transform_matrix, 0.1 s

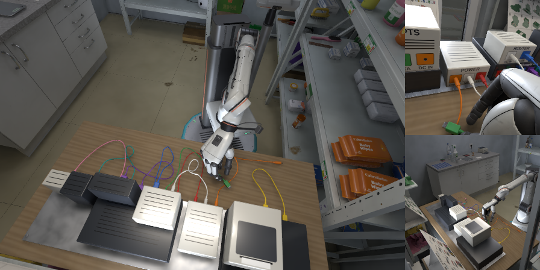R 561 -232 47, 34 16 -93, 45 -89 1, 4, tips 22 48 177, 22 85 178, 9 62 106, -14 57 94, -30 56 85. Base. Camera 854 -434 810, -54 18 -82, 24 97 5
matrix: 0.829 0.447 0.337 0.561 0.416 -0.895 0.162 -0.232 0.373 0.006 -0.928 0.047; gripper: 0.004; thumb: 0.022 0.048 0.177; index: 0.022 0.085 0.178; middle: 0.009 0.062 0.106; ring: -0.014 0.057 0.094; little: -0.030 0.056 0.085
base: 0.000 0.000 0.000

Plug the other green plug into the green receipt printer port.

matrix: 0.836 0.406 0.370 0.569 0.380 -0.914 0.144 -0.229 0.396 0.020 -0.918 0.027; gripper: 0.005; thumb: 0.022 0.047 0.176
